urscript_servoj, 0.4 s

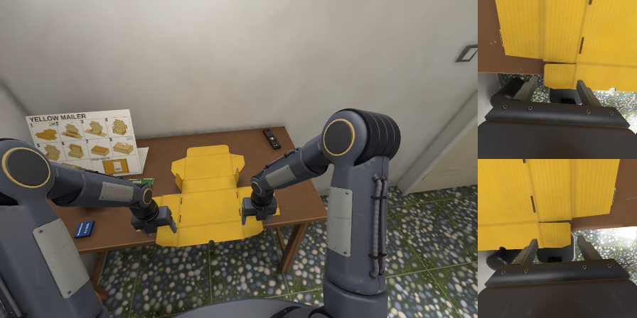R joints -10 45 -3 110 -28 31 33, 431 -125 55, 0 7 -100, -1 -100 -7, 80. L joints 0 40 -6 110 -24 30 15, 434 214 55, 0 -7 -100, -1 -100 7, 80. Torso joints 570. Base. Camera 54 -11 766, 70 -10 -71, -13 -99 0
servoj([-0.1721, 0.7821, -0.0505, 1.9163, -0.4890, 0.5325, 0.5784]) # right
rq_move(70) # right
servoj([0.0012, 0.7004, -0.1133, 1.9216, -0.4172, 0.5311, 0.2681]) # left
rq_move(70) # left
set_torso([0.570])
set_base([0.000, 0.000, 0.0000])

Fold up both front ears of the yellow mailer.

servoj([-0.0816, 0.8463, -0.0144, 1.9101, -0.4765, 0.4414, 0.5182]) # right
servoj([0.1014, 0.7682, -0.0571, 1.9072, -0.3842, 0.4633, 0.1949]) # left
